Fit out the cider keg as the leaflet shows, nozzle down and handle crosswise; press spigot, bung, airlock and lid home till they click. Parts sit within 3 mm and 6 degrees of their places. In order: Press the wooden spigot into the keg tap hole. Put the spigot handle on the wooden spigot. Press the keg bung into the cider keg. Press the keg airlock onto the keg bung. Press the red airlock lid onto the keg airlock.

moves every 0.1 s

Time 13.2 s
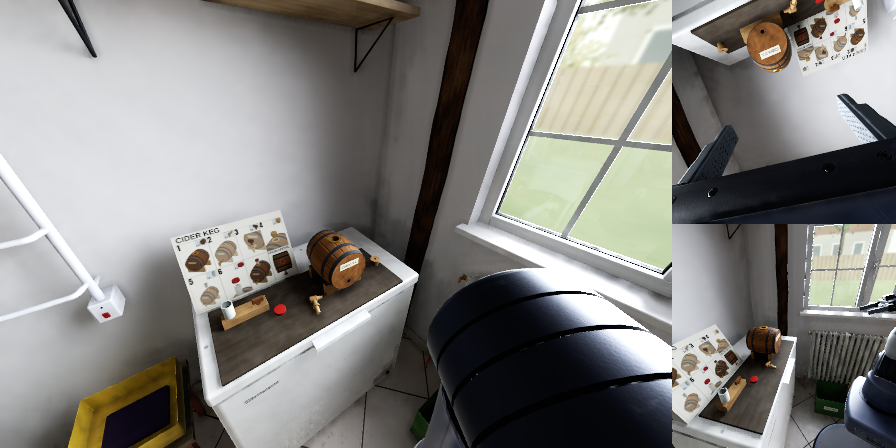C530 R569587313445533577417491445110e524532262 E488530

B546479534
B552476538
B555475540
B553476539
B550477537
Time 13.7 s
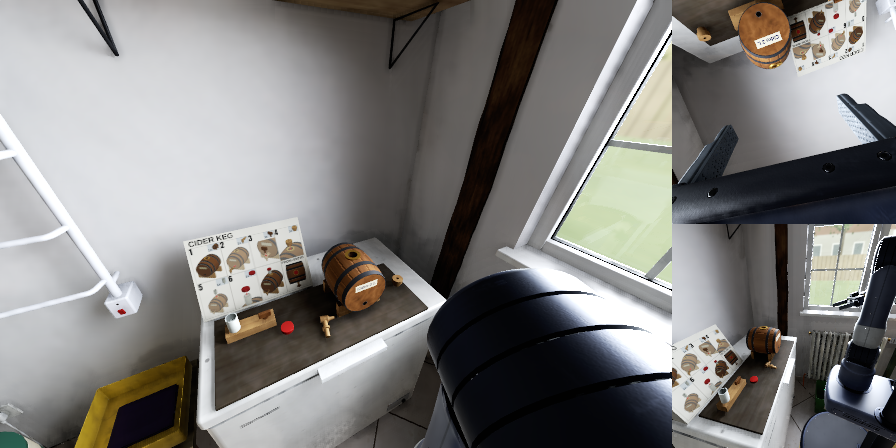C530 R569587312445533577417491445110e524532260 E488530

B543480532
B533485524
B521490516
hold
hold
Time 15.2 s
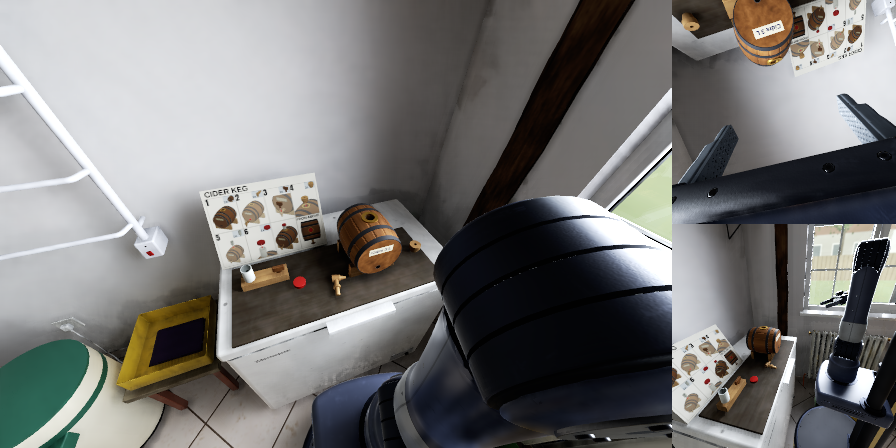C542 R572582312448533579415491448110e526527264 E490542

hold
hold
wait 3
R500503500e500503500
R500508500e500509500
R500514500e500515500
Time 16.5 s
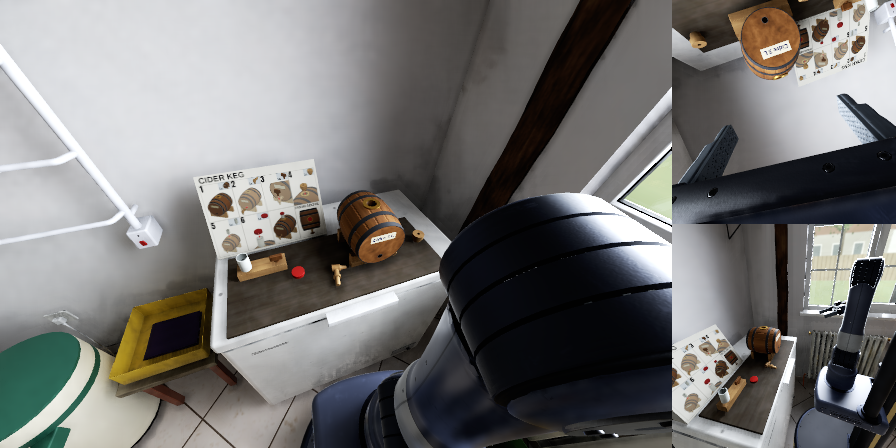C542 R572584312448533579415491448110e527526264 E490542

R500518500e499520500
R500519500e499520500
R500521501e500520500
R500520501e500521500
R500520500e500521500
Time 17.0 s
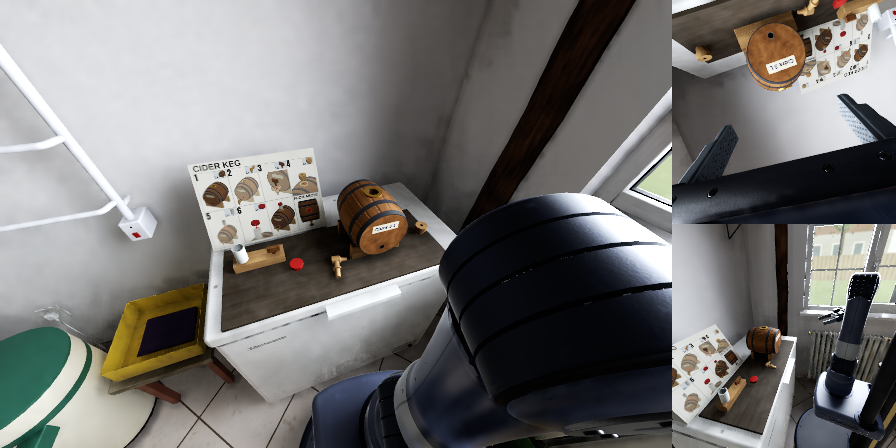C542 R572584312448533579415491448110e527526264 E490542

R500520500e500520500
R500521500e500520500
R500521500e500521500
R500519500e499521500
R500519501e500521500
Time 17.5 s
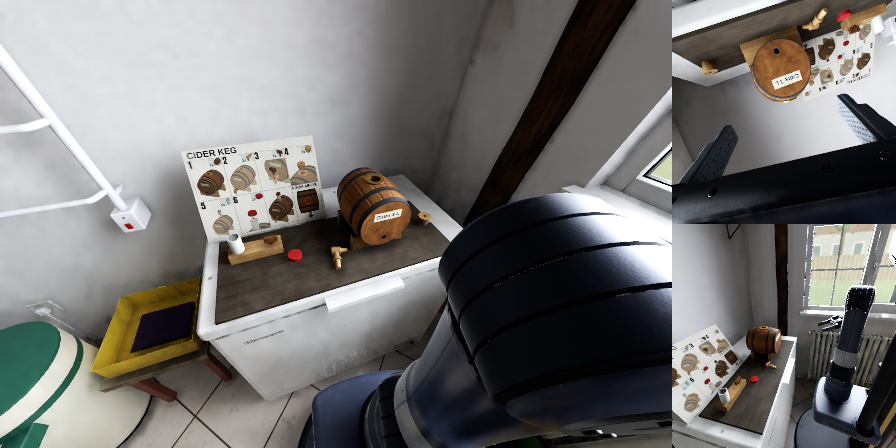C542 R572584312448533579415491448110e527526264 E490542

R500520501e500521500
R500521500e500521500
R500521500e500521500
R500518500e499521500
R500513500e497520500
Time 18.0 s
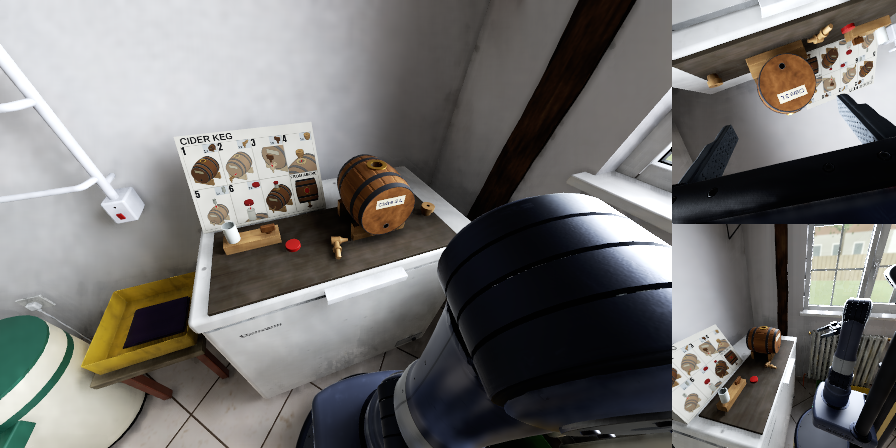C542 R572583312448533579415491448110e526526264 E490542

R500508500e498512500
R500503501
hold
hold
hold
R489500504499500497500
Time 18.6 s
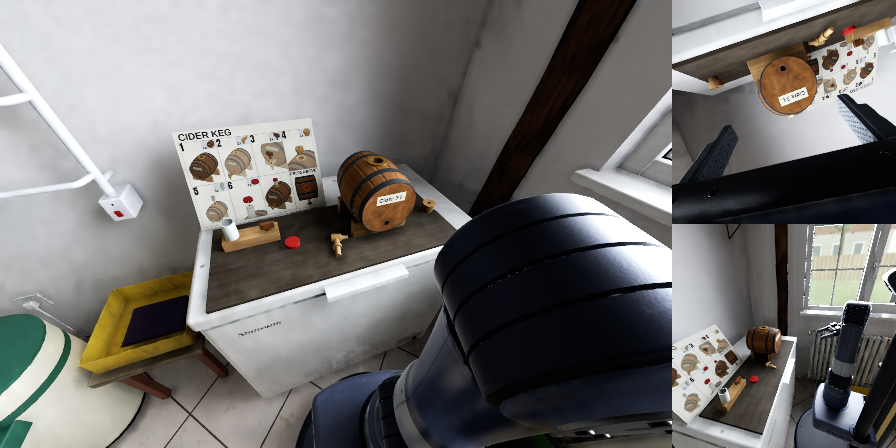C542 R572582312448533579415491448110e526527264 E490542

R477500509498499492500
R466501514497498485500
R460503518495496478500
R456504521494494475500
R460503520494494477493
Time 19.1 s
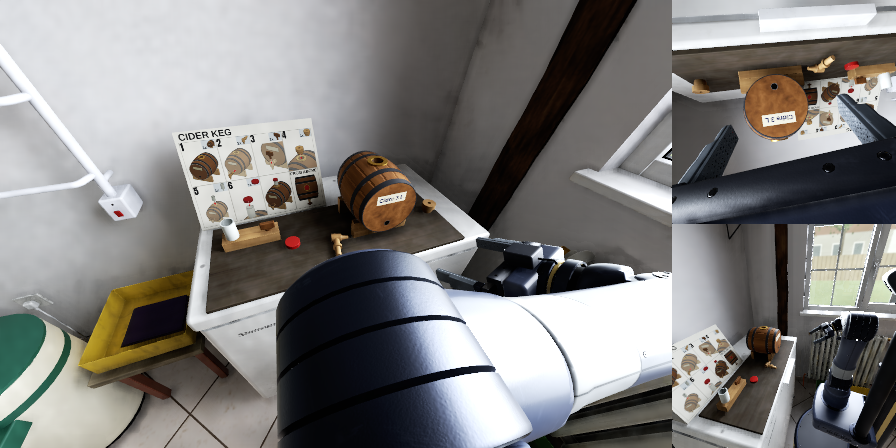C542 R554583320457554573419513443110e500533256 E490542

R476501512496497485500
hold
R501500501
hold
hold
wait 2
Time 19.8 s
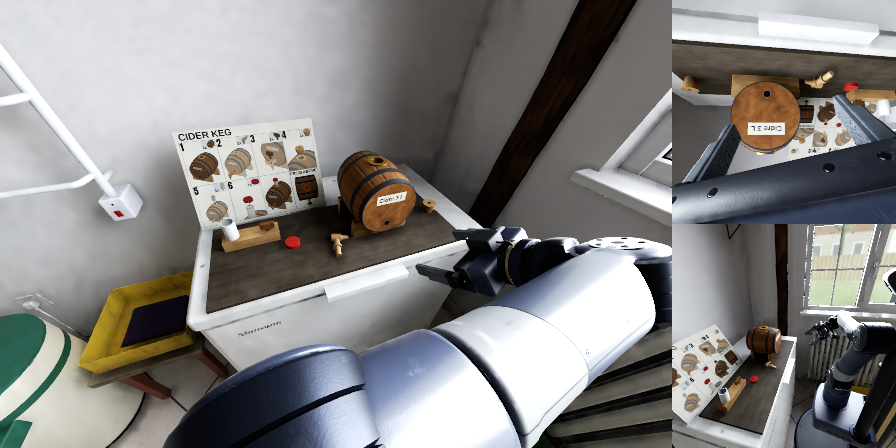C542 R548584323463562569423521440103e493536248 E490542

R503504500501497502500
R506509499501495505500
R508512499502494507500
R507512499502492506500
R506512501501491504500
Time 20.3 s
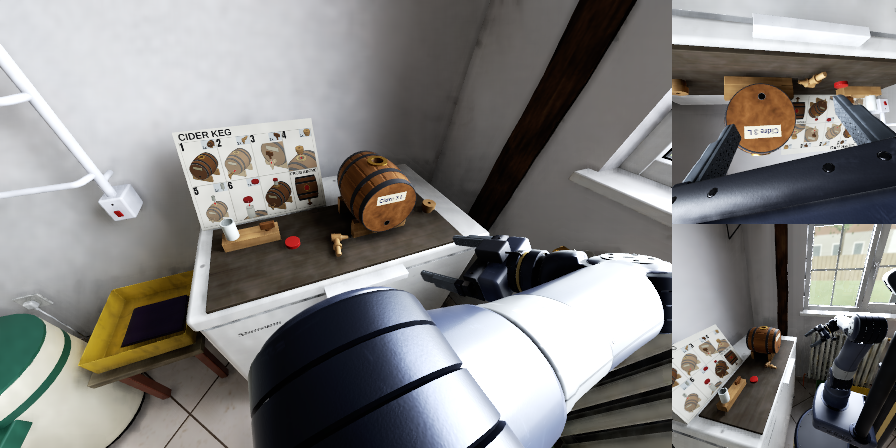C542 R550588322451556567427517433103e503532254 E490542

R504512504501491503500
R500512506499492501500
R497512507497492498500
R494511509496492495500
R492510510496492494500
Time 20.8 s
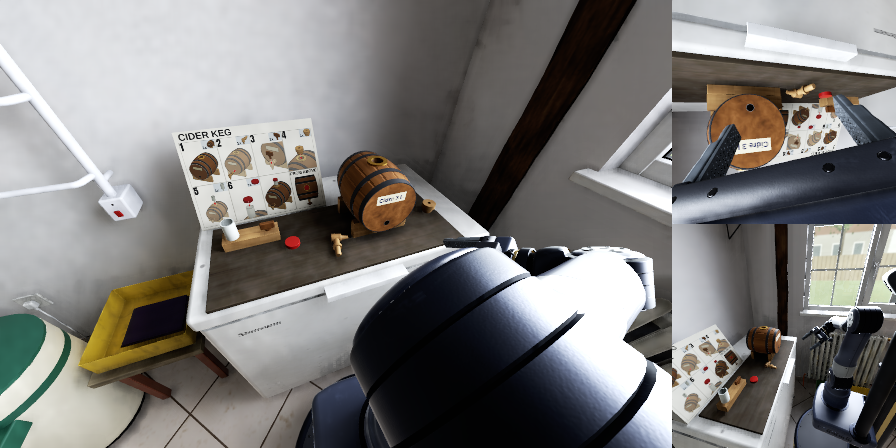C542 R549595326442559556439515422103e514529256 E490542

R490510510495492493500
R488509510494493492500
R486508510494493492500
R484507511495493491500
R484506511495493490500
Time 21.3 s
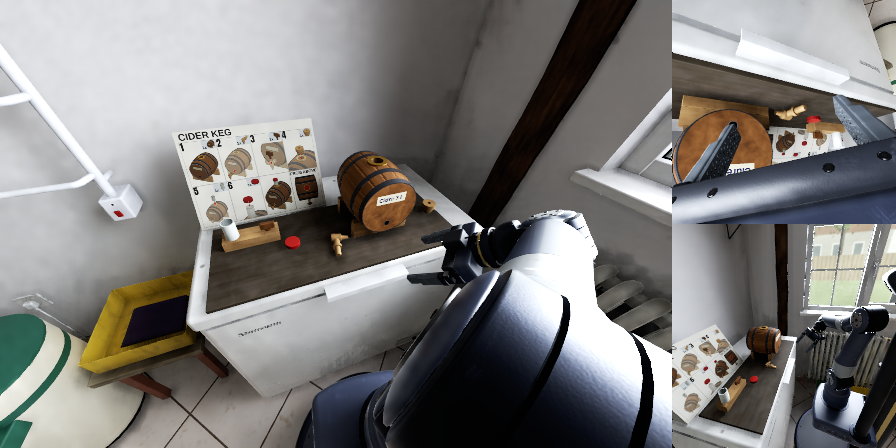C542 R542600331445573541454514412103e517529252 E490542

R482505510495493489500
R481504509496494489500
R480503509497494490500
R480503508498493490500
R479502508498493490500
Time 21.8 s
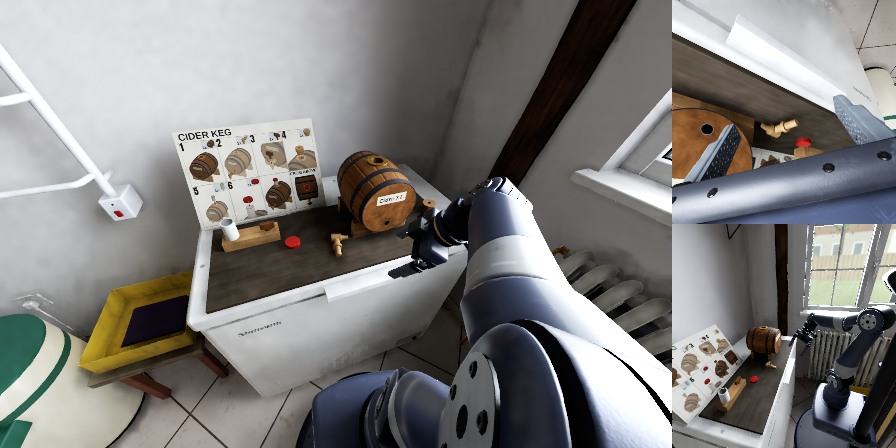C542 R532602336457585529469516406103e521529247 E490542

R478501508498494490500
R478502508498494490500
R478502507498494490500
R478502507498494490500
R478502507498494490500
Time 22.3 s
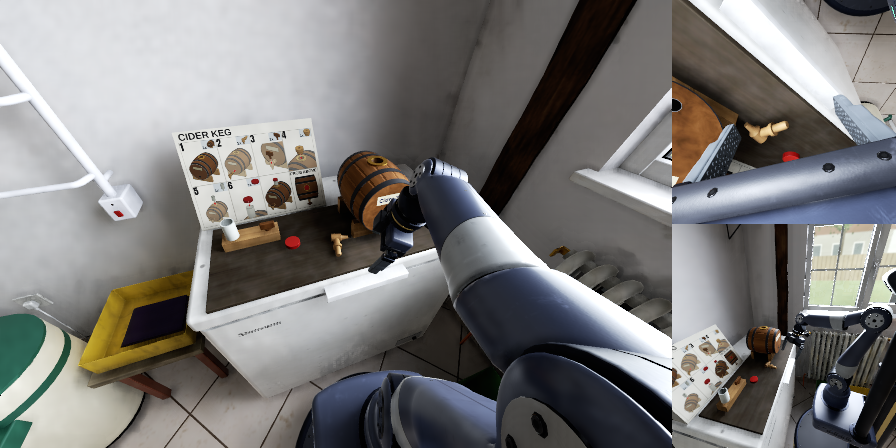C542 R519603341472594521484516403103e528529247 E490542

R479503508498494491500
R480503509497495491500
R481504509497495490500
R482505511497495489500
R484505514496495488500
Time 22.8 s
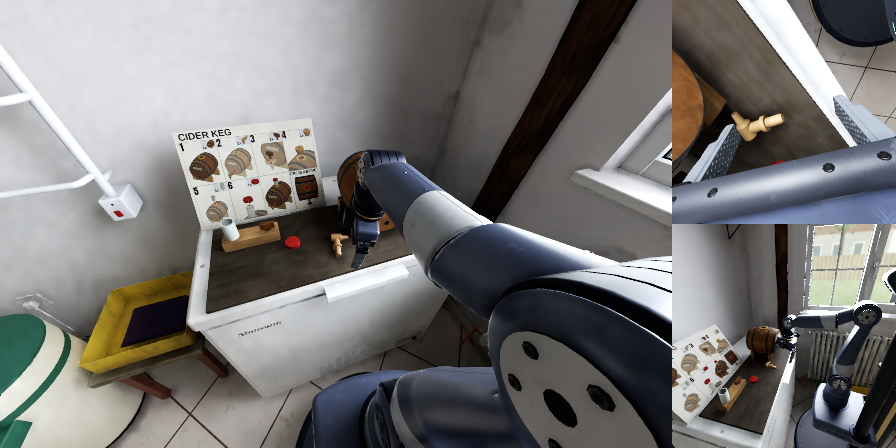C542 R508605346489599513497513401103e531527257 E490542

R485505517496495488500
R485506519496495488500
R486507521496496488500
R487507523496497487500
R489506523497497488500
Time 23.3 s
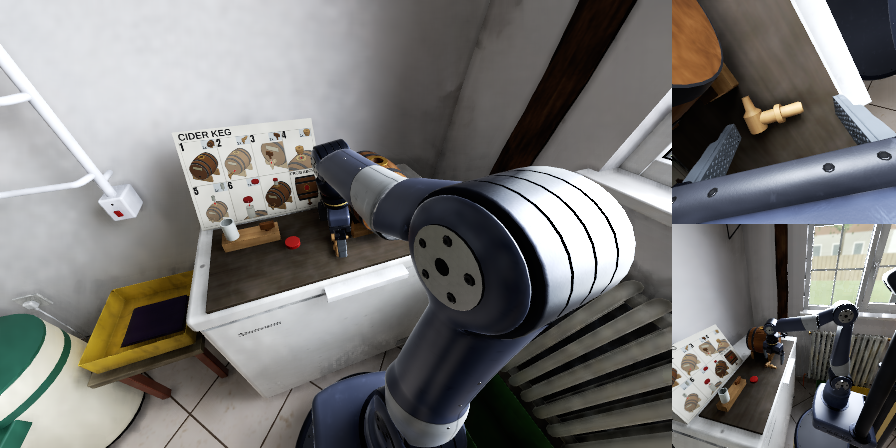C542 R500609356512599505507504400103e524528278 E490542

R491506521498498491500
R494504516498499494500
R496503511499499495500
R498502506
hold
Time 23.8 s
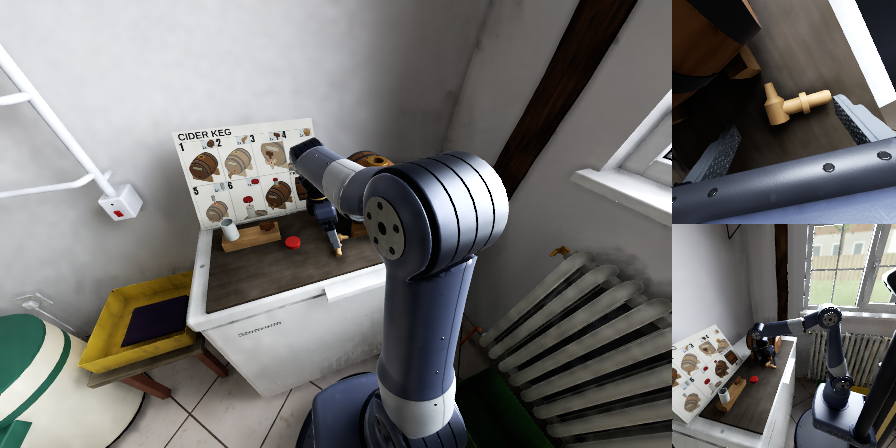C542 R497611364524597503510500400103e518531289 E490542

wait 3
R501499500
R501498499
R501499499
hold
hold
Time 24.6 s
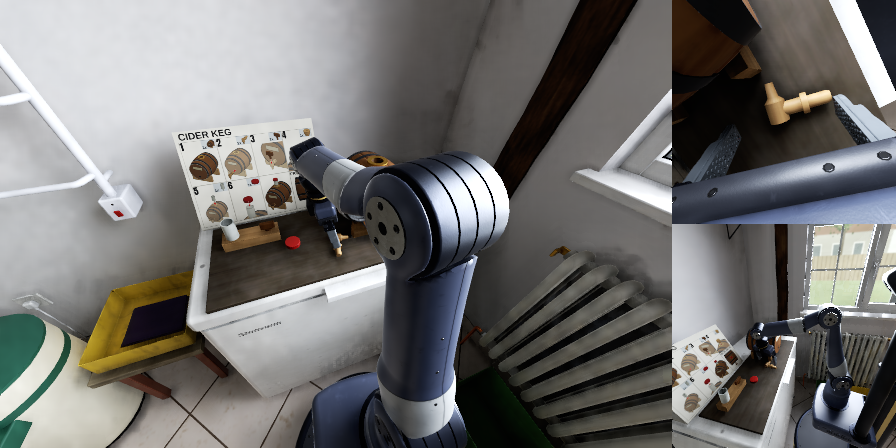C542 R497611364524597503510501400103e518531289 E490542

hold
R503506495499499500494
R504513491
R504517490
R503517491
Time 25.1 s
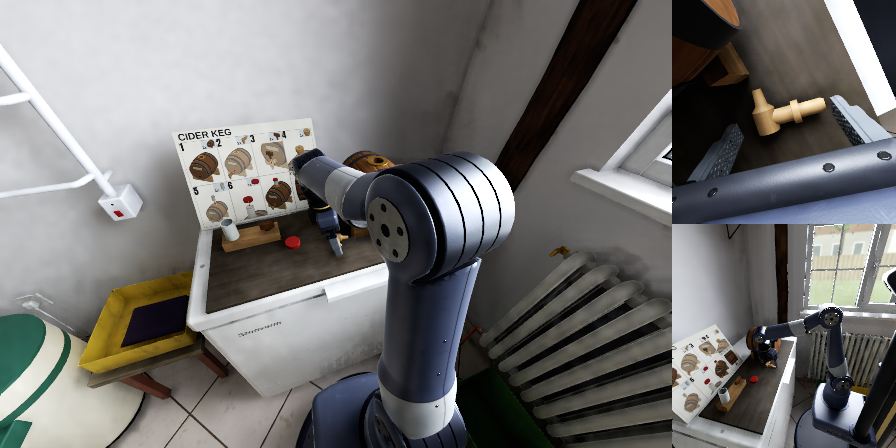C542 R498617361524597502511500401097e519531288 E490542

R503516494
R502512498
R502507499
R501502499500499500500
hold
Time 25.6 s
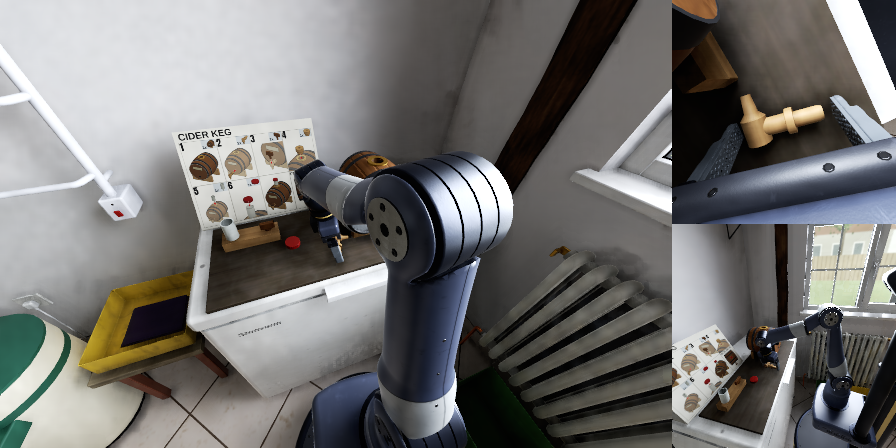C542 R498621360524597503512500401097e519531288 E490542

R500499500500500500460
R501499500500500500460
R501500500500500500460
R501500500500500500460
R501500500500500500460
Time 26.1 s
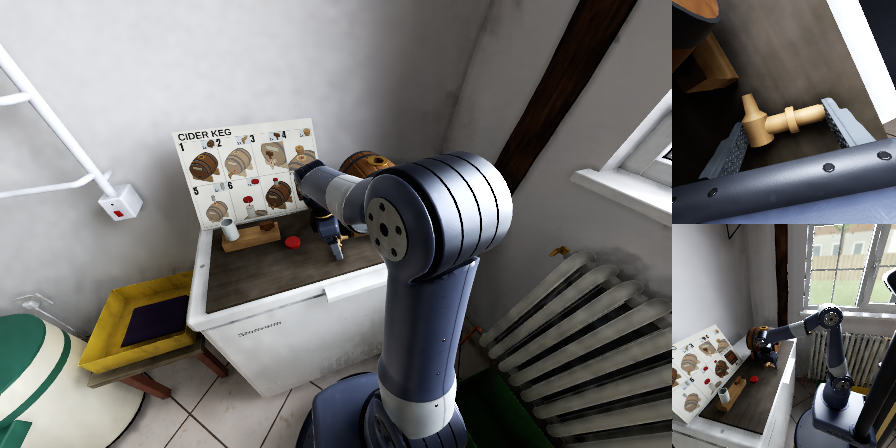C542 R499621360524597502512500401080e518531288 E490542

R501500500500500500490
R500500500500500500490
R500500500500500500490
hold
R501500499
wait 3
R501494499500499501500
R500488499500496501500
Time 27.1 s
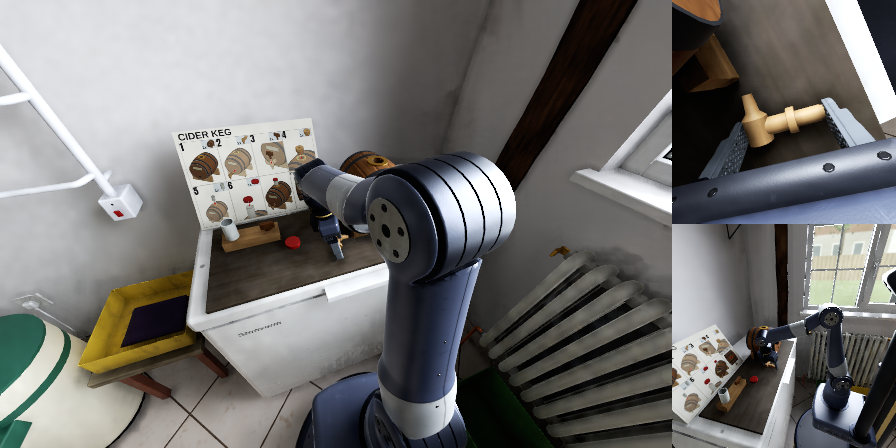C542 R499620360524597503513500401080e519531288 E490542

R499487498499490502500
R499490496497483502500
R499493495496478503500
R499495495497476504500
R499496496497475504500
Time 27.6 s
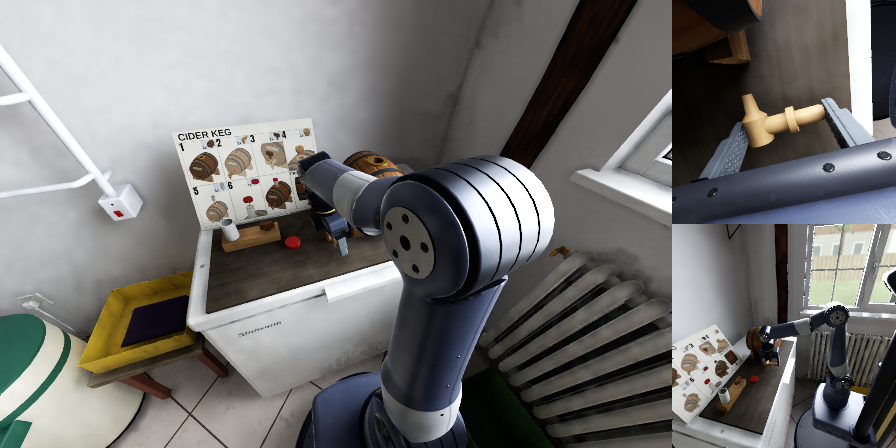C542 R498616358517598505548497412080e521529283 E490542

R498496496497475503500
R498497495498475503500
R498498495499475503500
R498498495499475503500
R498499494499474503500
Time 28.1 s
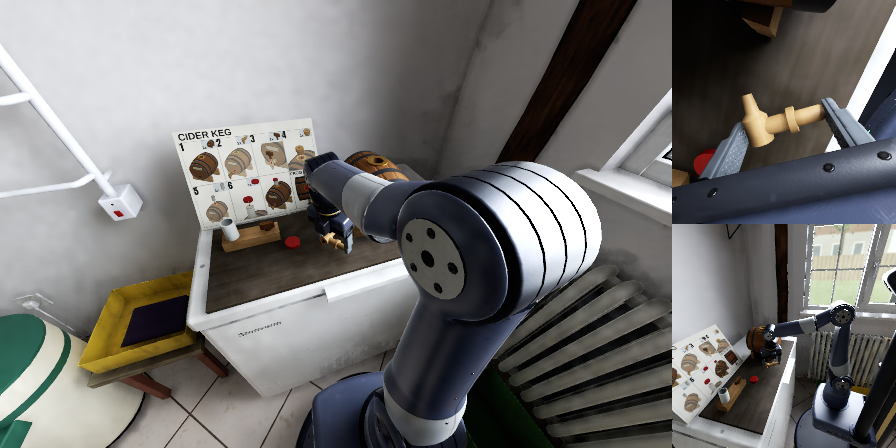C542 R496614355508599508583498445080e524528278 E490542

R498499495500474503500
R498500495500474502500
R498501495501475502500
R498501495501475502500
R498501495501474502500
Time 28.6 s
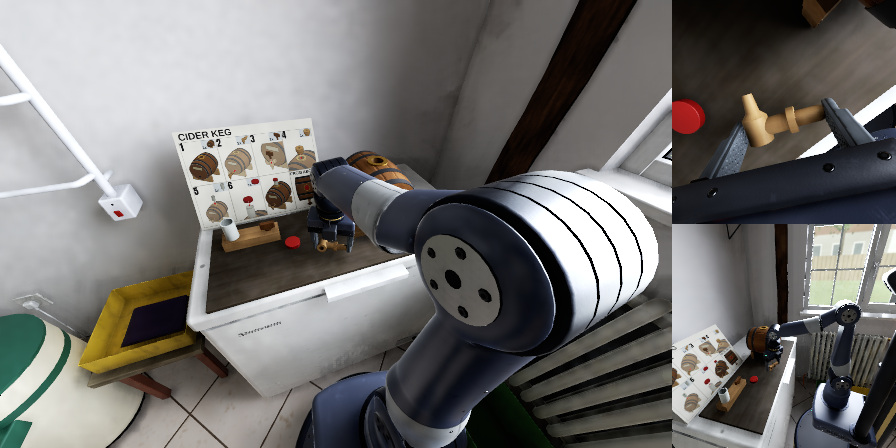C542 R495615353499599511600502491080e526528273 E490542

R499502495502474502500
R499503495503475502500
R498503496503475502500
R498503496503474502500
R499503497504475501500
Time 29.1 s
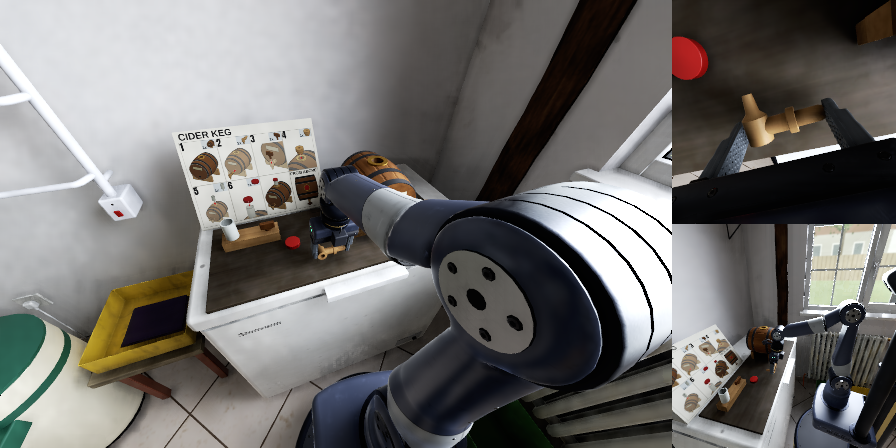C542 R493617350490599514592504539080e528527269 E490542

R499504497505475501500
R498505497505476501500
R499505497504480501500
R499505498503484501500
R499507498503488500500
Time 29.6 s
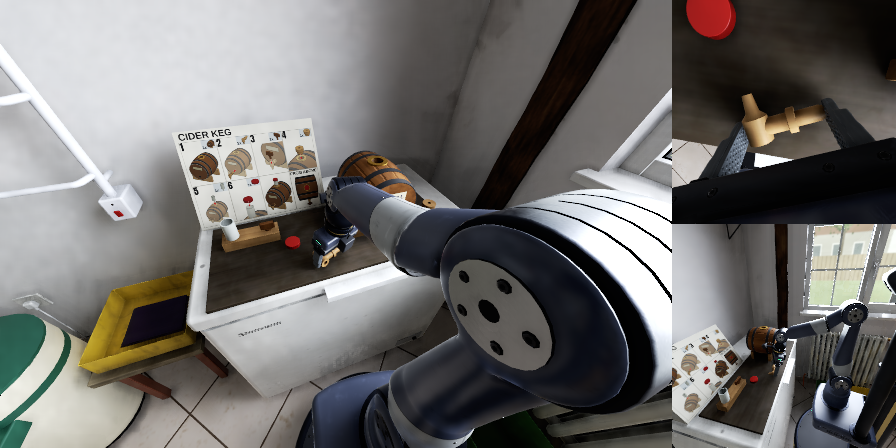C542 R493620349482597516571501571080e529527267 E490542

R500507498502491500500
R500504499
hold
hold
hold
R501500500
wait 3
R501501500500500500517
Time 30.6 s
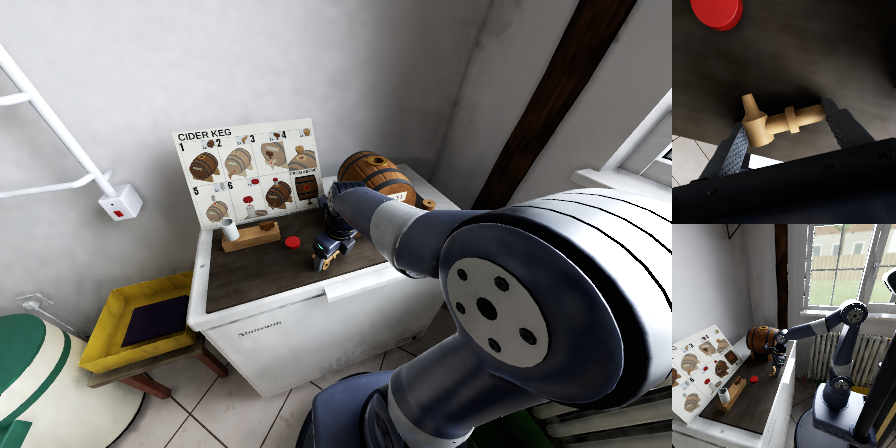C542 R492621349482597516567500575080e529527268 E490542

hold
R500500500
hold
hold
hold
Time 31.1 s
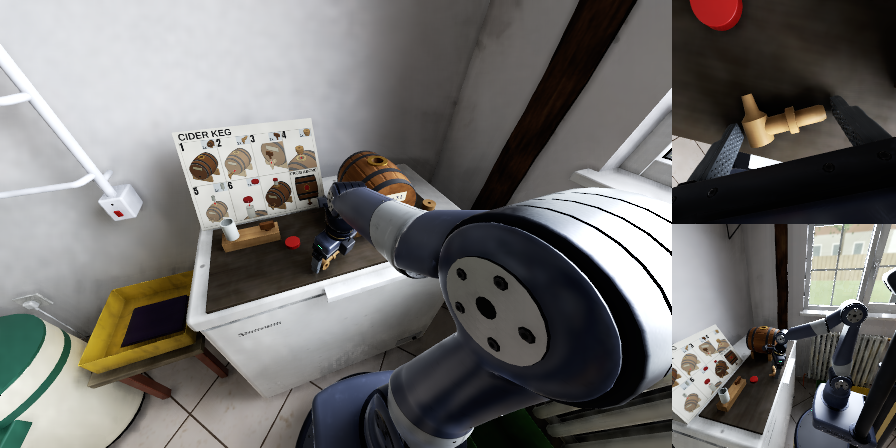C542 R492621349482597516567500575097e529527268 E490542

R502490499
R503481498
R502479498500504500500
R501482498499509499500
R501486498499516498500
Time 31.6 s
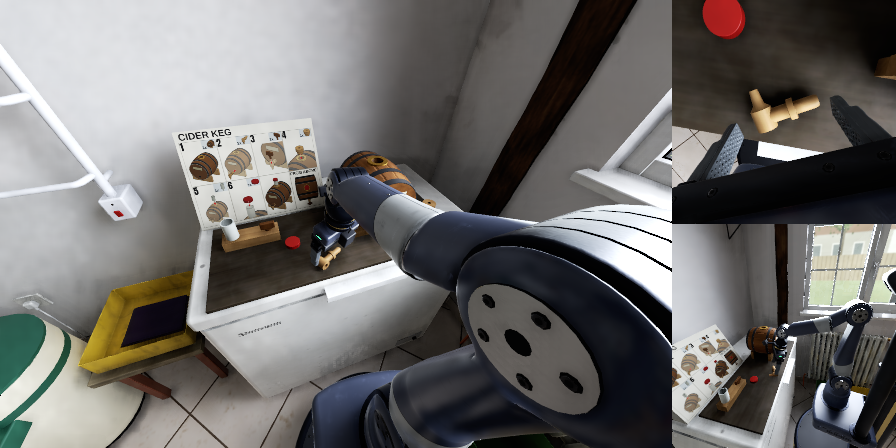C542 R493613348484597517574500568097e530527264 E490542

R500489498498522498500
R499491498499524498500
R498492497499525498500
R498492497500526499500
R497493498500526499475
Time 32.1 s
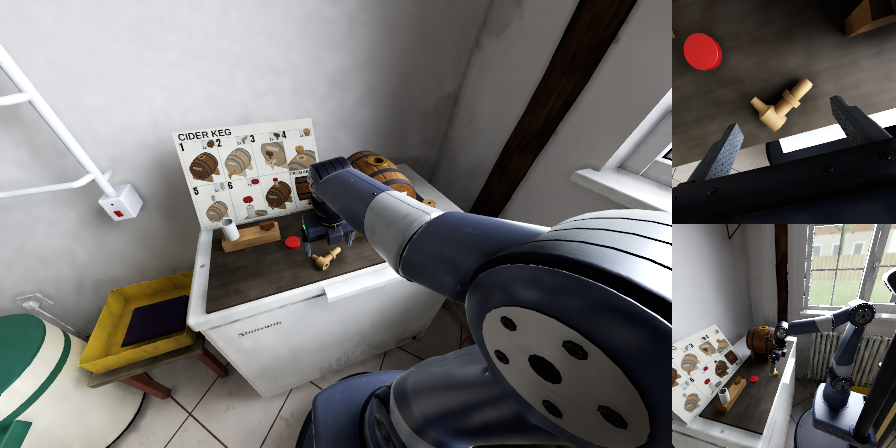C542 R492608347496598521596498527097e531527262 E490542

R496494497501525499500
R496496497502525499500
R495496497502525499500
R495497497502525499500
R495499497503525499500
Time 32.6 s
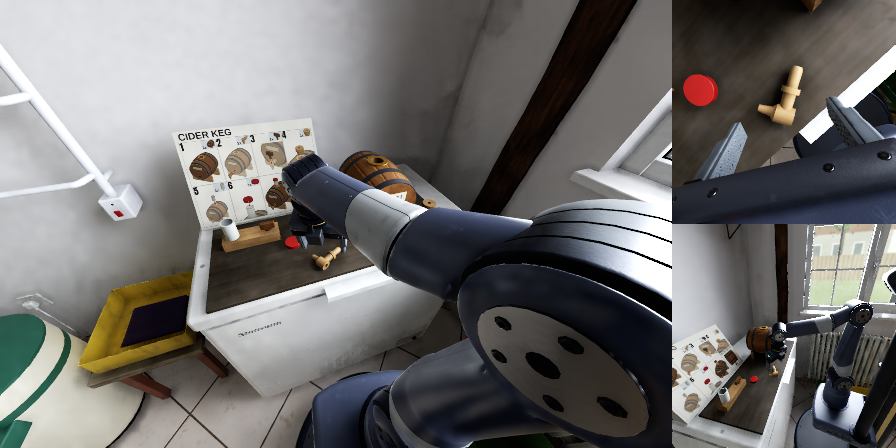C542 R489606345509597523598496480085e530527264 E490542

R494500497504525499500
R494501497505524500500
R494502497505523500500
R495504498505520500500
R495505498504517500500
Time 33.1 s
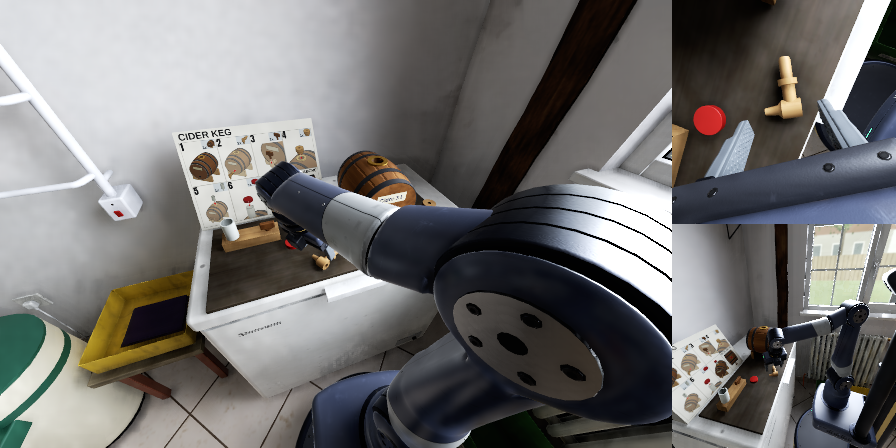C542 R486607344520595526581499441072e527527267 E490542

R496507498503512500500
R497508499502507500500
hold
R500501500
R501500500
hold
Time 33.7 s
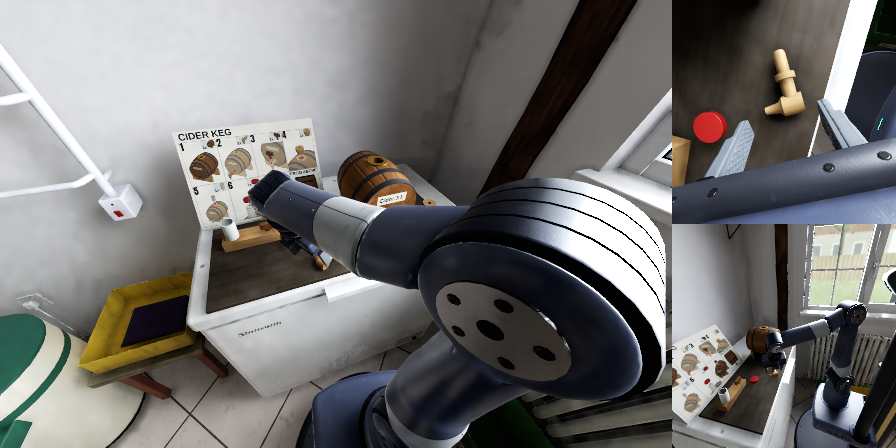C542 R484610343523594526575500434072e525527269 E490542

R501501500500500500494
R502507502
R504515504
R505519505
R504520504
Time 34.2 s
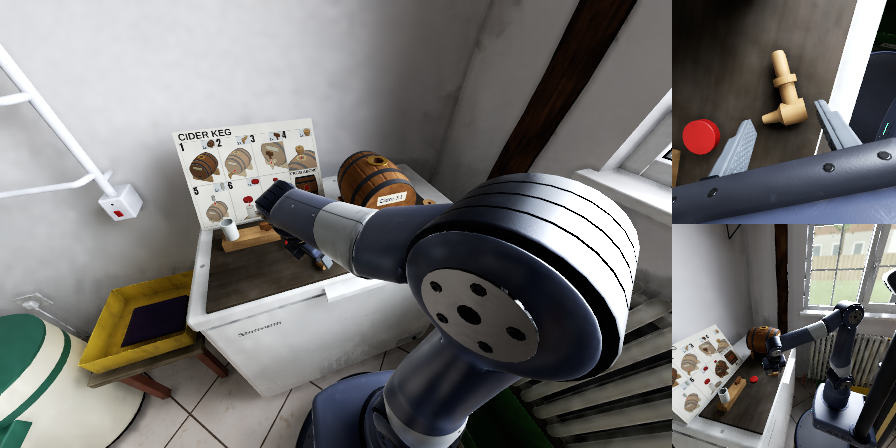C542 R486617345523594526575500434066e524527271 E490542

R503517503
R503513501
hold
R501502500
hold
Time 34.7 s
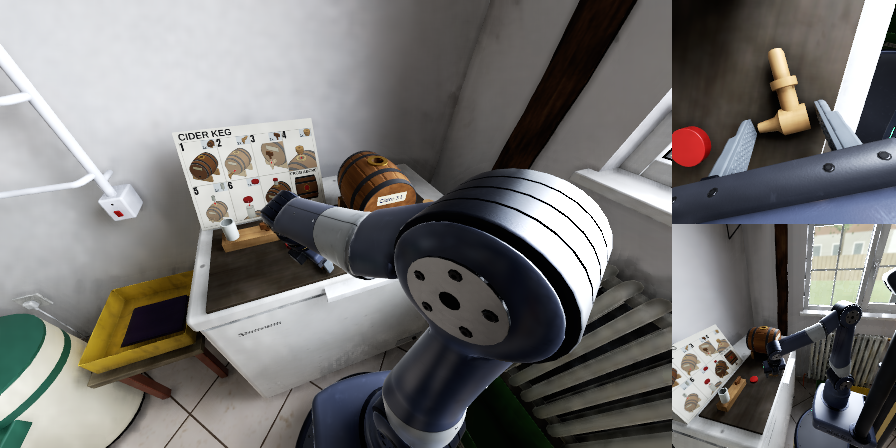C542 R487621346523594526575500434066e522528273 E490542

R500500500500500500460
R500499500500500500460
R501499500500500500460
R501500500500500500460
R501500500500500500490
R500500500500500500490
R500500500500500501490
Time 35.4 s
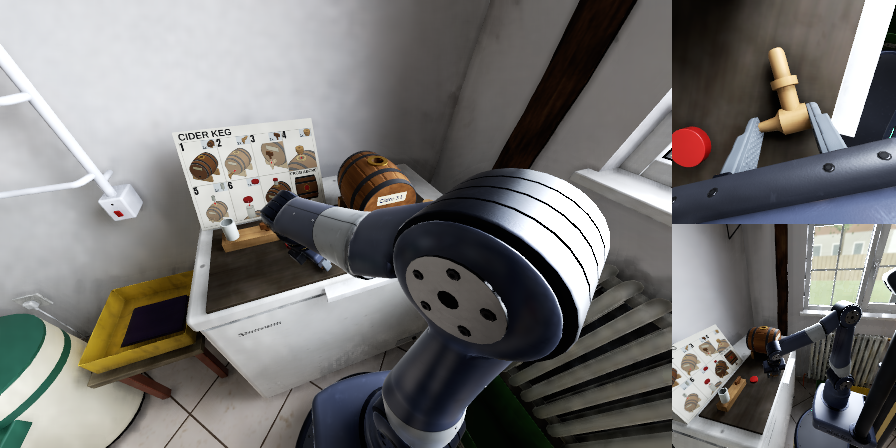C542 R486621346523594526575500434049e522528273 E490542

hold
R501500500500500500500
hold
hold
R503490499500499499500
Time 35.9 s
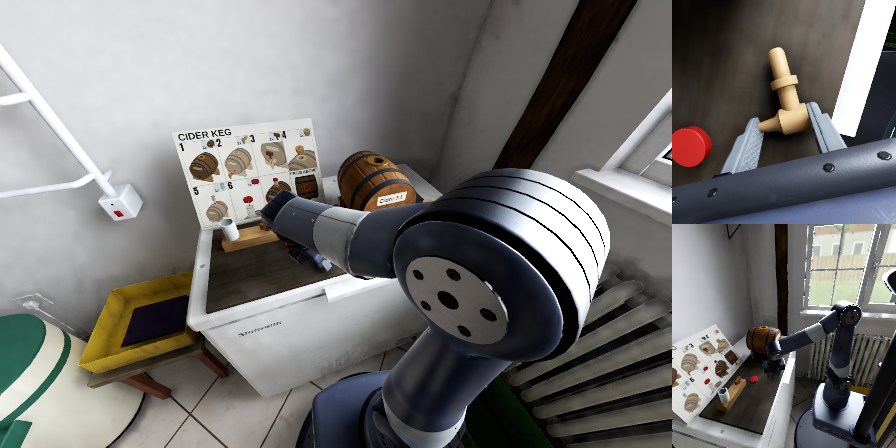C542 R486621346523594526575500434049e522528273 E490542

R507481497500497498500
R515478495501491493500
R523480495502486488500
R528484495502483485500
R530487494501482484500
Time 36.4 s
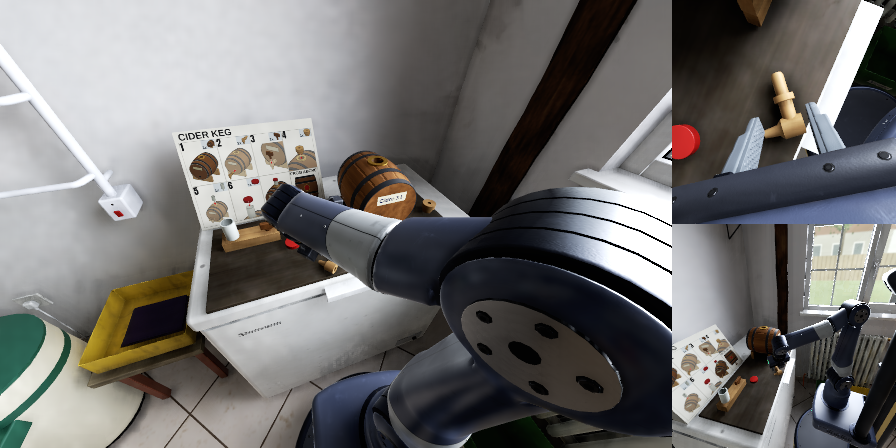C542 R496611344532589533586488450043e529527265 E490542

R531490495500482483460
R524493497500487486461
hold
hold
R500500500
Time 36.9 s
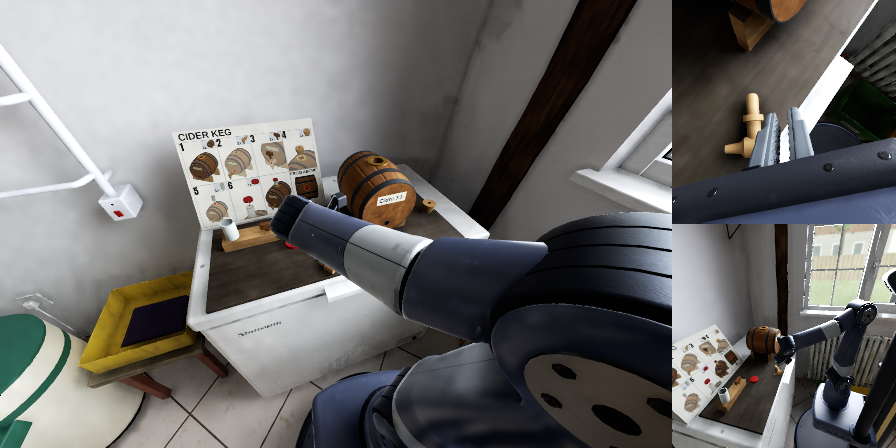C542 R505608342540582540590472466007e533527261 E490542

R501500500500500500500
R498497499500501502540
R493492498500502505540
R487490496499505509540
R480494495498508514540
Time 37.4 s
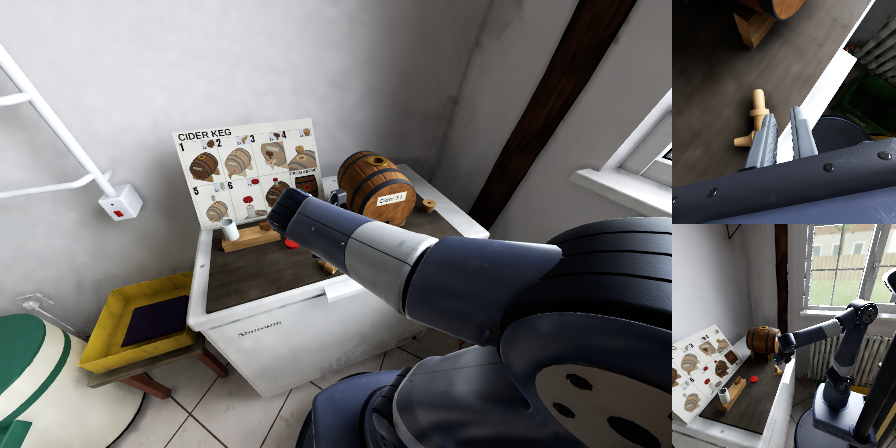C542 R501606341536585538590479463021e534527260 E490542

R477499496497509517540
R479504497497509516540
R483508497497507512533
R488510499498505508500
R493508500499503505500
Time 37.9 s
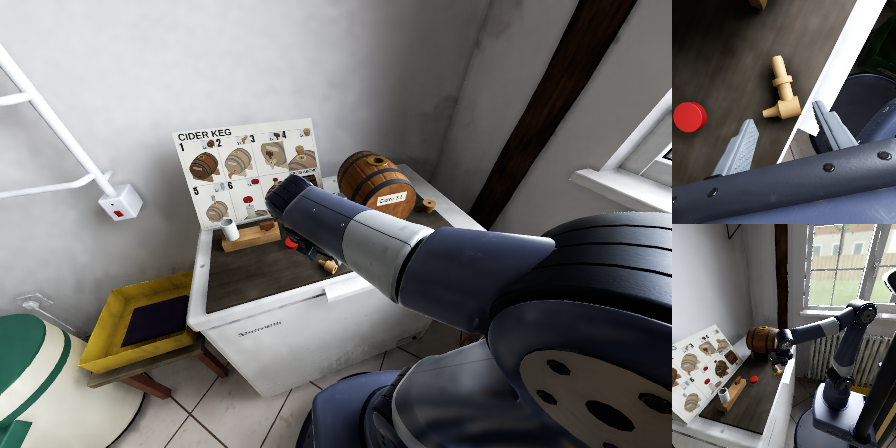C542 R491608339519594530587499450066e533527261 E490542

R498504500
hold
hold
R501508502500500500494
R502517504
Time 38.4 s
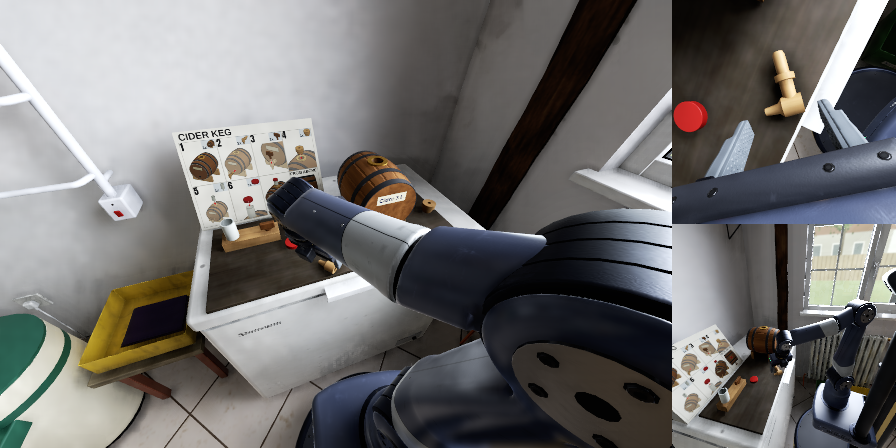C542 R490611340517594529586500449071e532527262 E490542

R503521505
R503519505
R503517504
R502513503
R502507501
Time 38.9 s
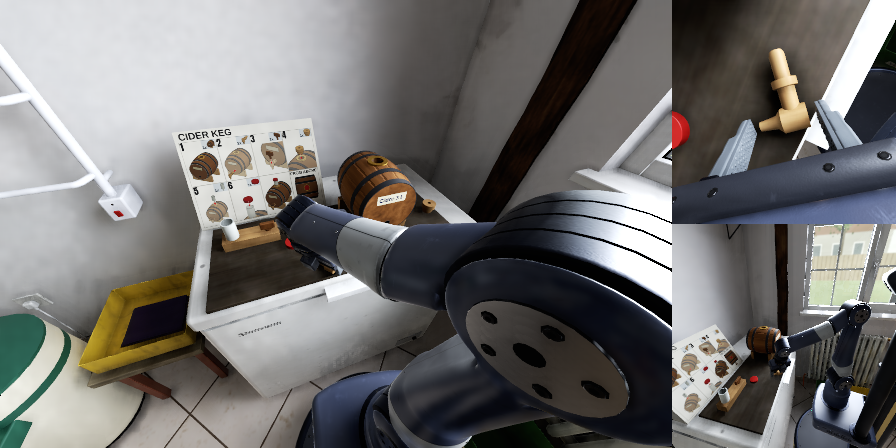C542 R491621342517594529586500449066e529527266 E490542

hold
hold
R500499500500499500460
R500499500500499500460
R500500500500500500460
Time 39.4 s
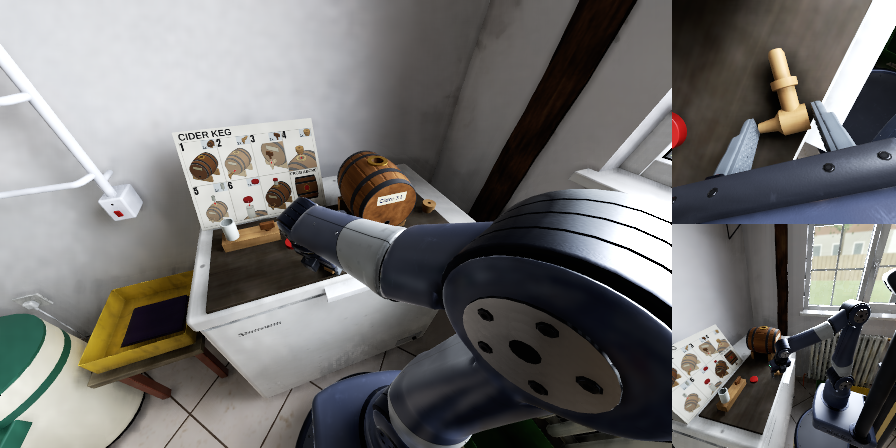C542 R492621342517594529587500450055e529527266 E490542

R500500500500500500460
R500500500500500500490
R501500500500500500490
R501500500500500500490
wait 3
R504490499501499499500
R508480498501497497500
